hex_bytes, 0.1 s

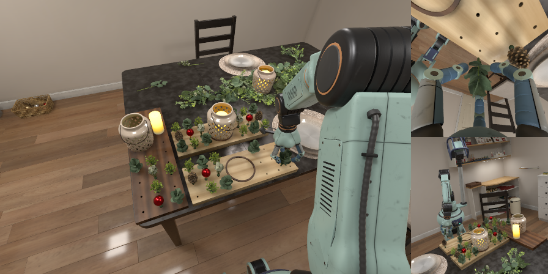R 321 614 443, 21 97 -15, 88 -12 47, 47, tips 0 -32 146, 27 15 146, -27 16 146. Base. Head -18 48. Camera 736, 0 74 67, 100 0 0

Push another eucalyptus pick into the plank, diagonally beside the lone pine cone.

800802828800800800C58800800800800800800800800800800800800800800
